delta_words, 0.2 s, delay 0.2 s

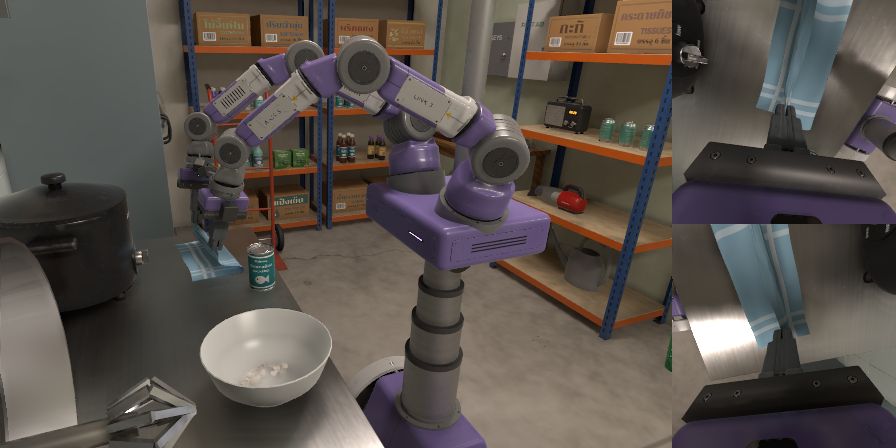R -342 406 1076, -7 97 -25, -89 -17 -42, 1. L -259 408 928, -25 96 8, 82 17 54, 2. Camera 480, 1 36 93, 100 -2 0

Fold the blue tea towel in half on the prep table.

R left 25 down 27 near 12 cw 1 close 1 L left 28 down 25 near 14 cw 1 close 2
